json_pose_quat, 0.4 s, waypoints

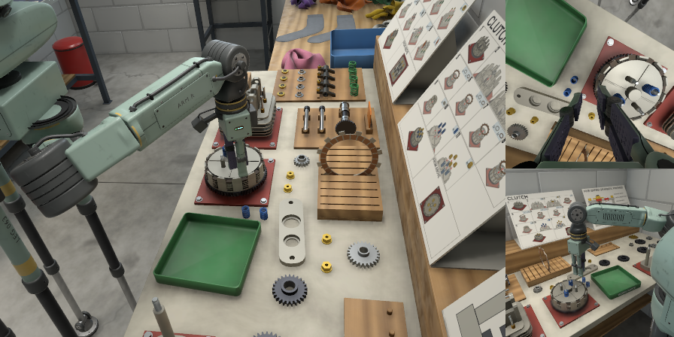R 634 20 119, 0 0 -100, -44 90 0, 25. Base. Camera 832 -716 691, -18 77 -61, 98 16 -9
{"arm": {"position": [0.634, 0.020, 0.119], "rotation": [0.002, -0.228, 0.974, 0.000], "gripper": 0.025}, "base": [0.000, 0.000, 0.000]}

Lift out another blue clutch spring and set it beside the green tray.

{"arm": {"position": [0.621, 0.077, 0.117], "rotation": [0.001, -0.009, 1.000, 0.001]}}
